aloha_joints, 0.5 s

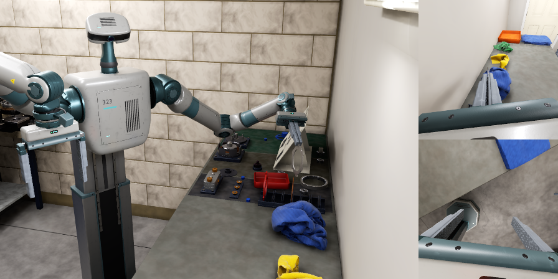R joints -19 131 20 120 123 -69 38, 466 -380 415, 0 0 -100, 0 -100 0, 128. L joints -9 53 46 96 103 -81 -43, 508 603 310, 73 -53 -44, -55 -83 9, 3. Torso joints 857. Base. Camera 1428 -694 880, -71 62 -34, 66 75 1
[-0.163, 0.922, 0.799, 1.678, 1.790, -1.406, -0.754, 0.02, -0.326, 2.284, 0.356, 2.087, 2.154, -1.212, 0.655, 1.00, 0.857, 0.000, 0.000, 0.000]

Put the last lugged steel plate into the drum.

[-0.402, 0.591, 1.239, 1.823, 1.832, -1.409, -0.645, 0.00, -0.329, 2.285, 0.357, 2.085, 2.153, -1.211, 0.655, 1.00, 0.857, 0.000, 0.000, 0.000]
